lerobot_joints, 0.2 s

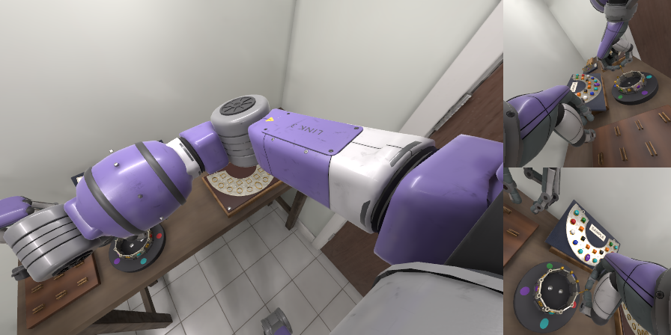R joints 97 2 -96 97 42 -108 105, 433 65 62, -11 -19 -98, 96 -26 -5, 0, tips 18 36 106, 20 53 107, 7 44 65, -10 42 58. L joints 83 58 -68 78 121 -56 -72, 538 245 74, 7 -19 -98, -31 93 -20, 16, tips 15 -31 124, 24 -61 125, 6 -62 125, -10 -40 66. Torso joints 431. Base. Head -34 52. Camera 149 -42 507, 51 -34 -79, -56 -83 0
{"right_j1.pos": 97.3, "right_j2.pos": 1.5, "right_j3.pos": -96.4, "right_j4.pos": 97.4, "right_j5.pos": 42.4, "right_j6.pos": -108.4, "right_j7.pos": 104.8, "right_grip.pos": 0, "right_thumb_x.pos": 17.7, "right_thumb_y.pos": 35.6, "right_thumb_z.pos": 105.7, "right_index_x.pos": 19.5, "right_index_y.pos": 53.0, "right_index_z.pos": 107.2, "right_middle_x.pos": 6.7, "right_middle_y.pos": 44.5, "right_middle_z.pos": 65.4, "right_ring_x.pos": -9.7, "right_ring_y.pos": 42.0, "right_ring_z.pos": 58.1, "left_j1.pos": 83.3, "left_j2.pos": 57.9, "left_j3.pos": -68.3, "left_j4.pos": 77.6, "left_j5.pos": 121.1, "left_j6.pos": -56.3, "left_j7.pos": -71.9, "left_grip.pos": 16, "left_thumb_x.pos": 14.7, "left_thumb_y.pos": -31.3, "left_thumb_z.pos": 124.0, "left_index_x.pos": 23.9, "left_index_y.pos": -61.3, "left_index_z.pos": 125.5, "left_middle_x.pos": 6.1, "left_middle_y.pos": -62.3, "left_middle_z.pos": 125.4, "left_ring_x.pos": -9.9, "left_ring_y.pos": -40.0, "left_ring_z.pos": 65.7, "t1.pos": 431.1, "forward.pos": 0.0, "left.pos": 0.0, "turn_left.pos": 0.0, "pan.pos": -33.8, "tilt.pos": 51.8}

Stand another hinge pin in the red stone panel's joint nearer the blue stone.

{"right_j1.pos": 96.8, "right_j2.pos": 1.3, "right_j3.pos": -96.9, "right_j4.pos": 96.4, "right_j5.pos": 42.1, "right_j6.pos": -107.9, "right_j7.pos": 104.3, "right_grip.pos": 0, "right_thumb_x.pos": 17.5, "right_thumb_y.pos": 38.0, "right_thumb_z.pos": 104.3, "right_index_x.pos": 19.9, "right_index_y.pos": 50.9, "right_index_z.pos": 106.3, "right_middle_x.pos": 6.7, "right_middle_y.pos": 44.6, "right_middle_z.pos": 65.4, "right_ring_x.pos": -9.7, "right_ring_y.pos": 42.0, "right_ring_z.pos": 58.0, "left_j1.pos": 83.3, "left_j2.pos": 57.9, "left_j3.pos": -68.3, "left_j4.pos": 77.6, "left_j5.pos": 121.1, "left_j6.pos": -56.3, "left_j7.pos": -71.9, "left_grip.pos": 16, "left_thumb_x.pos": 14.6, "left_thumb_y.pos": -31.4, "left_thumb_z.pos": 124.0, "left_index_x.pos": 23.8, "left_index_y.pos": -62.0, "left_index_z.pos": 125.5, "left_middle_x.pos": 6.1, "left_middle_y.pos": -62.2, "left_middle_z.pos": 125.4, "left_ring_x.pos": -9.9, "left_ring_y.pos": -40.0, "left_ring_z.pos": 65.8, "t1.pos": 431.0, "forward.pos": 0.0, "left.pos": 0.0, "turn_left.pos": 0.0, "pan.pos": -33.8, "tilt.pos": 51.7}
